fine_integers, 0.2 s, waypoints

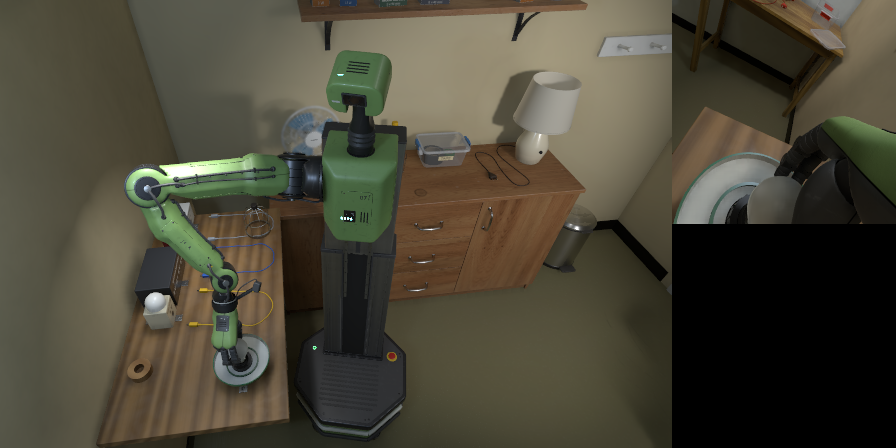R 355 -299 121, -13 2 -99, 99 5 -13, 49, tips 14 16 124, 24 79 125, 6 79 125, -10 40 62. Base. Camera 886 44 1120, -72 -9 -68, -13 99 0
35549,-29895,12142,-20896,-21985,1175,4856,1372,1585,12424,2447,7941,12546,635,7940,12504,-974,4021,6183,0,0,0

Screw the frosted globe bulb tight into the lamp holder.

35552,-29735,12014,-17999,-24651,1189,5328,1337,1300,12427,2457,8107,12542,620,8108,12495,-976,4020,6131,-14,1,-14
